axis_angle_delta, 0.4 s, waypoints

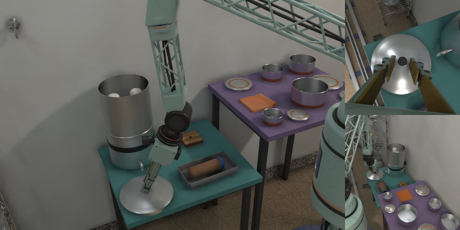R 704 238 66, 38 13 -92, 33 -94 1, 44. Base. Camera 111 1046 983, 42 -74 -53, -88 -47 -6

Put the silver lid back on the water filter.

position: 0.4 0.1 -0.9; rotation: 0.72 -0.69 0.00 0.5
base: 0.0 0.0 0.0
